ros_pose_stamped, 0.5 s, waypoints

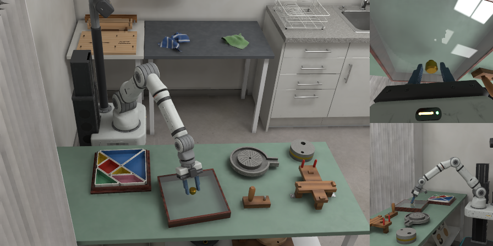R 386 -600 62, 17 -39 -91, 92 40 0, 44. Base. Camera 211 -1860 1419, 8 79 -61, 100 -7 3
pose: {position: {x: 0.3855, y: -0.5996, z: 0.0619}, orientation: {x: 0.534, y: 0.817, z: -0.118, w: 0.183}}
gripper: {position: 0.0444}
base: {forward: 0.0000, left: 0.0000, turn_left: 0.000}

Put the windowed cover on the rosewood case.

pose: {position: {x: 0.3856, y: -0.5997, z: 0.0622}, orientation: {x: 0.534, y: 0.817, z: -0.118, w: 0.183}}
gripper: {position: 0.0011}
